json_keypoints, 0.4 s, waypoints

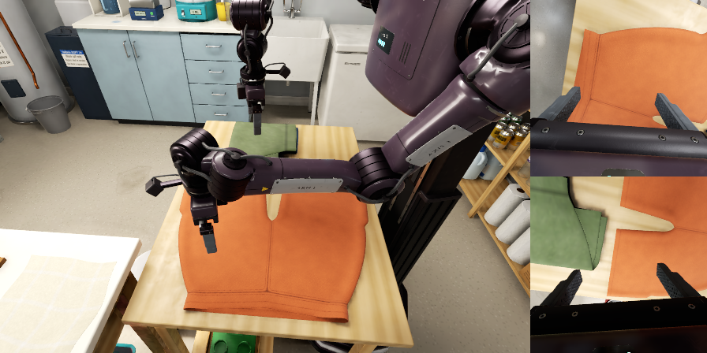R 398 -202 1056, -1 0 -100, 0 100 0, 110. L 548 125 993, 0 0 -100, 0 -100 0, 110. Base. Camera 500 534 1505, -13 -72 -68, -98 18 1
{"right": {"points": [399.0, -202.0, 1175.6, 398.3, -266.6, 1055.4, 398.5, -136.6, 1055.8]}, "left": {"points": [548.4, 124.5, 1112.6, 547.9, 59.9, 992.4, 547.8, 189.9, 992.8]}, "base": [0.0, 0.0, 0.000]}

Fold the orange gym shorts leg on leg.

{"right": {"points": [395.2, -200.6, 1177.1, 394.9, -265.3, 1057.0, 395.0, -135.3, 1057.3]}, "left": {"points": [544.9, 125.9, 1114.3, 544.8, 61.1, 994.2, 544.8, 191.1, 994.4]}, "base": [12.4, -5.1, 0.007]}
